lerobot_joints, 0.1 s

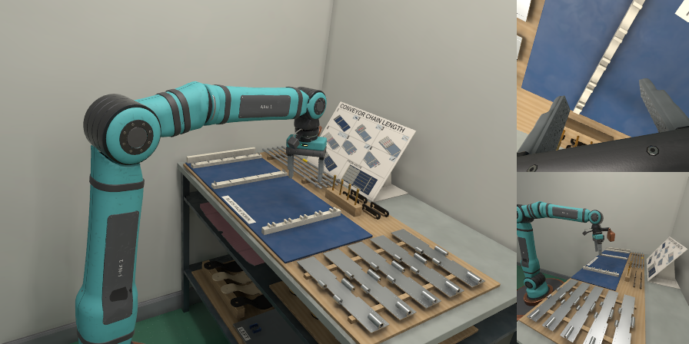R joints -35 2 94 -3 79 -29, 589 355 191, 9 0 -100, -89 44 -8, 78. Camera 266 -774 705, 14 90 -40, 99 -13 7
{"j1.pos": -34.9, "j2.pos": 2.2, "j3.pos": 94.2, "j4.pos": -3.0, "j5.pos": 79.5, "j6.pos": -28.6, "grip.pos": 71}

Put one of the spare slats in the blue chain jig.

{"j1.pos": -28.2, "j2.pos": 6.1, "j3.pos": 91.5, "j4.pos": -2.8, "j5.pos": 76.7, "j6.pos": -45.8, "grip.pos": 71}
